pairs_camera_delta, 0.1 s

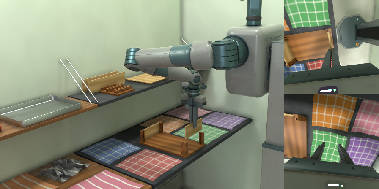R 304 70 2146, 3 96 27, 64 -23 73, 55. L 276 162 1820, 4 96 27, 76 14 -64, 5. Base. Camera 816, -4 -96 -27

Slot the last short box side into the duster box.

R: position x=+0 y=+0 z=+0 | L: position x=+2 y=+11 z=+3 rotation rx=+0.2 ry=+0.0 rz=+0.0 grip=-5 | base forward=+0 left=+0 turn_left=+0.0
